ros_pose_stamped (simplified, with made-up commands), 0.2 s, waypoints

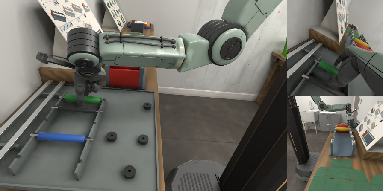R 666 7 907, 20 -1 -98, -4 -100 0, 23, tips 20 27 149, 20 85 150, 8 52 90, -14 48 79. Base. Camera 485 516 1268, -4 -83 -55, -100 0 8
pose: {position: {x: 0.6657, y: 0.0072, z: 0.9073}, orientation: {x: 0.995, y: -0.019, z: 0.099, w: 0.003}}
gripper: {position: 0.0227}
thumb: {thumb_x: 0.0199, thumb_y: 0.0271, thumb_z: 0.1485}
index: {index_x: 0.0198, index_y: 0.0854, index_z: 0.1499}
middle: {middle_x: 0.0083, middle_y: 0.0523, middle_z: 0.0898}
ring: {ring_x: -0.0135, ring_y: 0.0484, ring_z: 0.0793}
base: {forward: 0.0000, left: 0.0000, turn_left: 0.000}

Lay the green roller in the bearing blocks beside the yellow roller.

pose: {position: {x: 0.6677, y: 0.0052, z: 0.9013}, orientation: {x: 0.995, y: -0.015, z: 0.101, w: 0.003}}
gripper: {position: 0.0226}
thumb: {thumb_x: 0.0198, thumb_y: 0.0275, thumb_z: 0.1485}
index: {index_x: 0.0192, index_y: 0.0842, index_z: 0.1498}
middle: {middle_x: 0.0080, middle_y: 0.0517, middle_z: 0.0894}
ring: {ring_x: -0.0135, ring_y: 0.0484, ring_z: 0.0794}
base: {forward: 0.0008, left: 0.0000, turn_left: 0.000}
